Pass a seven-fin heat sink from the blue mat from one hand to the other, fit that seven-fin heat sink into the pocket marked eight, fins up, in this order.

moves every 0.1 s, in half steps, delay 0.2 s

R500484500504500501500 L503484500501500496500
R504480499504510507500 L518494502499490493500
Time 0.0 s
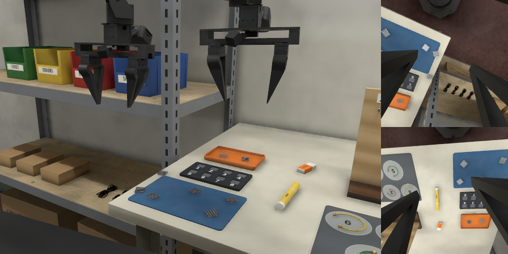C516 R521523377501600499406501535066 L465531398498600499407499536066

R509474494504524513500 L545510506494476489500
R518474493501542521500 L579532512489456483500
R526472495500558528486 L604548518485438479500
R533480499498568533500 L617556520482426476500
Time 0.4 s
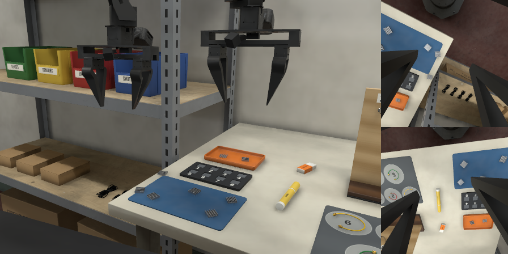C516 R521523376497600497411499545066 L470534398502600497403502525066

R531488503498572533500 L620558517480422474500
R531496509497572534500 L616556515479422473500
R528500514497572534500 L612552514479422473500
R528508523497574534500 L606548511479422473500
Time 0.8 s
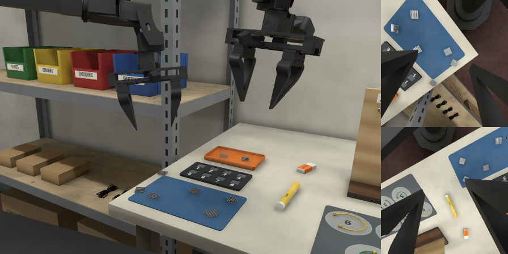C516 R526525377480598498437489577052 L487546401515598490403513480066

R528512529498574533500 L602542507479422473500
R528526537497574531500 L593542504479422473500
R529540544494574531500 L583542499480424474500
R531550551493574530500 L574540498480424474500
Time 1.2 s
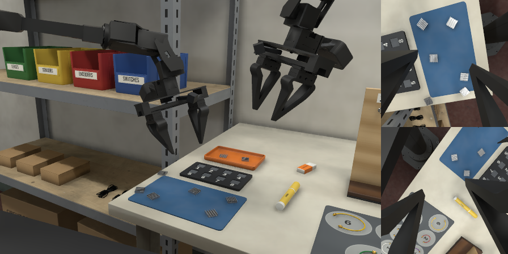C516 R531531382465594504477487596052 L502556403532594489425518437066

R531554557493576530500 L562538498482426476500
R531562563493576530500 L552536499482424476500
R532566567494576531500 L547532496482424476500
R529562564495568527500 L540526495482428476500
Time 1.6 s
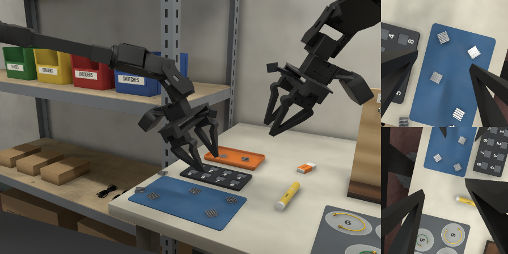C516 R536540390455588517521492598052 L512565403546589497463516409066

R526550555497556523500 L534520492483434477500
R517532540498538516500 L531512492489452480500
L533508493494474486500
L528504495
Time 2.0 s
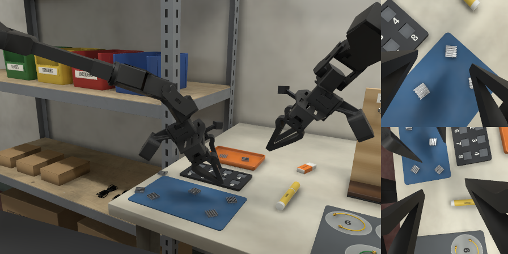C516 R540550399452583529552500585052 L518570402555583508504507400066

L524500499503498494500
L521488502
hold
L514478500501500493500
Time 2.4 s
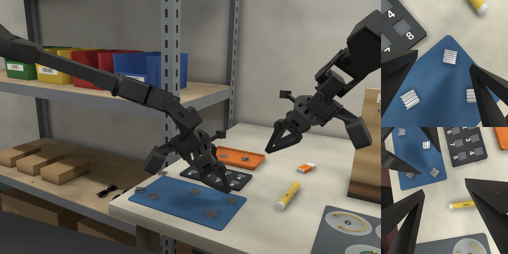C516 R541551400452582531554501584052 L520574402555583510508507401066

L514476500
hold
L514482497
L514488494499500493466
L517496492
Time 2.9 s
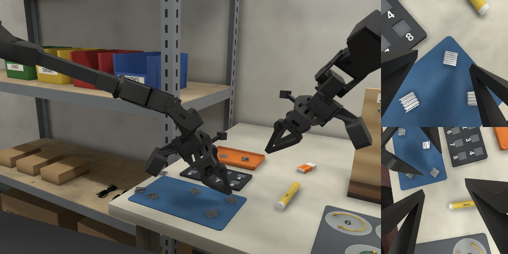C516 R541551400452582531554501584052 L520575402556583510508507401066

L517502489
L517506489499502493500
L517502489
L516496493
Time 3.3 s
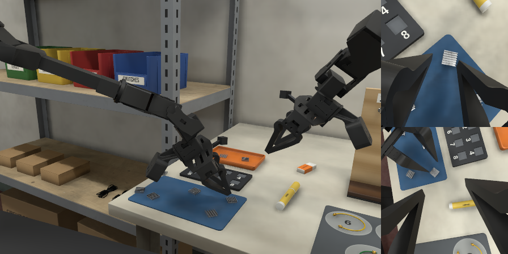C516 R541551400452582531554501584052 L521578401556582509508506401032

L514490494
L513486496500500494500
hold
hold
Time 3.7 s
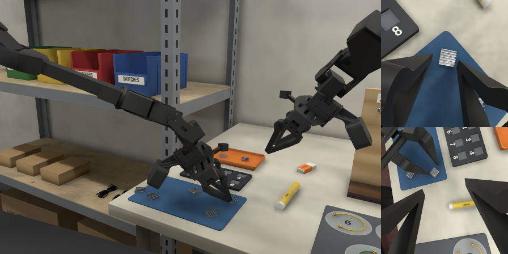C516 R541551400452582531554501584052 L521580400556582509508505400032

L513478499
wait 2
L511478497
L510478499499500496500
hold
L510478499
hold
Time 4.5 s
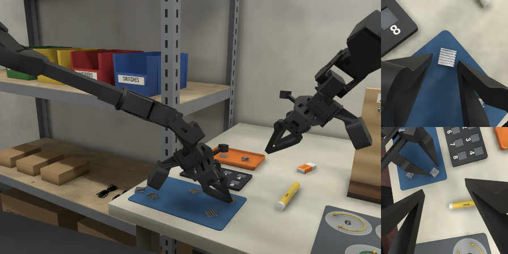C516 R541551400452582531554501584052 L521581400556582508508504400032

hold
L511478500
L511478500500500494500
hold
L511476500
hold
hold
L511476500500500494491
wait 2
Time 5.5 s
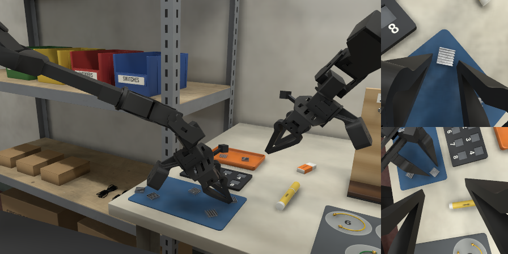C516 R541551400452582531554501584052 L521581399556582508508504400023

hold
L510476502501500496493
hold
hold
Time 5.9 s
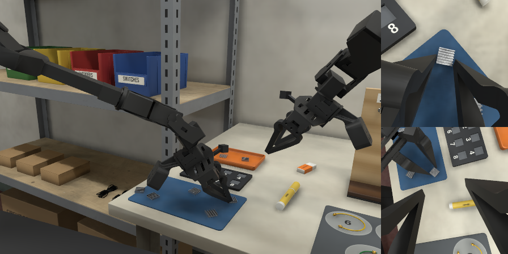C516 R541551400452582531554501584052 L521581399556582508509503400019

hold
L511476500500500494495
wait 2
R483480500504500501500 L516448504503500492500
R465472498507500501500 L518420507503502489500
R441478497506500500500 L514394509503516489500
R422486498506498500500 L507372513503532489500
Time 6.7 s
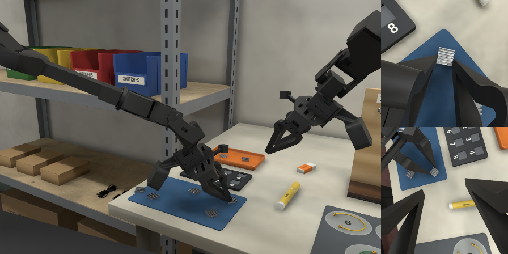C516 R540551400452582531555501584052 L521581399556583508509503400019

R415494502 L496366521503546489500
R418502508 L483378528502554490500
R425512515504500501500 L469400531500560492500
R436516521 L459418529500562492500
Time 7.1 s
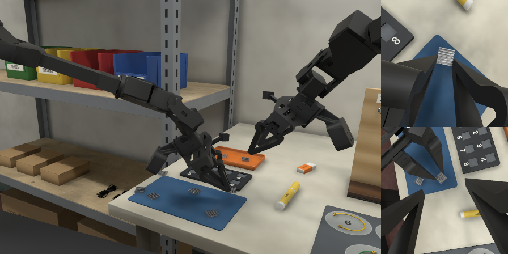C516 R528552398452582530554501584052 L520572400556583497487505401019

R446518525 L457450525499554496500
R459518526 L460476519496542499500
R470512527506502503500 L476482510496524499500
R479504524 L491482503
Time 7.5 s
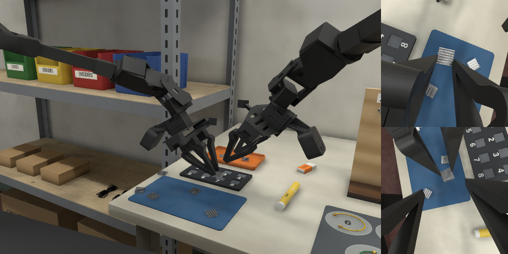C516 R519557400452582530554501584052 L511568404550584478454504411019

R486494520
R490488515 L504482499500502497500
hold
hold
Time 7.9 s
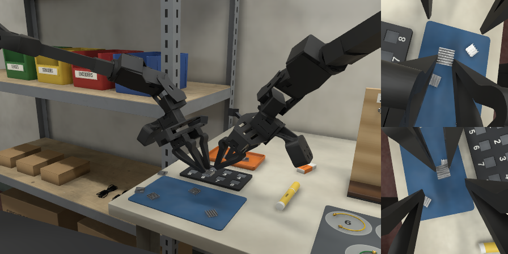C516 R516561402452582531555501584052 L509568405548584473448502415019

R484492513501498501500
R477502514500496500482
R473506512499494499500
R473506512
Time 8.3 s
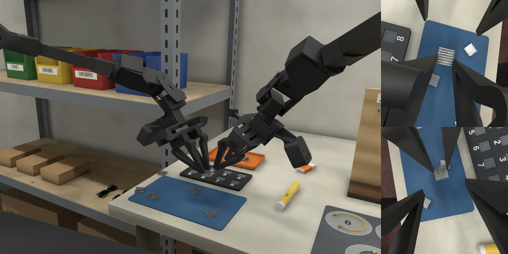C516 R515561402452582530555501584052 L508568405547584473448502415019

R477500514
R483496514501498501500
R487490513
hold
